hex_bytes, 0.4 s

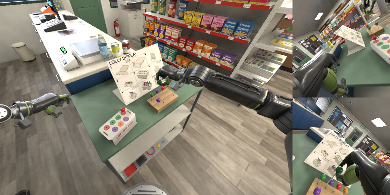R 74 386 492, -29 89 35, -57 -45 68, 11, tips 15 29 124, 15 64 125, 6 45 63, -10 42 57, -22 41 52. L -405 456 365, 18 93 33, -44 37 -82, 28, tips 16 -17 107, 16 -77 108, 6 -44 74, -10 -41 66, -22 -39 59. Base. Camera 1382, 0 72 69, 100 0 0

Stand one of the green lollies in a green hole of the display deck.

CE58EB8707FD8976F1FFF8008008008008008008008008008068117F3800800800800800800800800800B4B800800800800800800800800800800800800800800800800800800
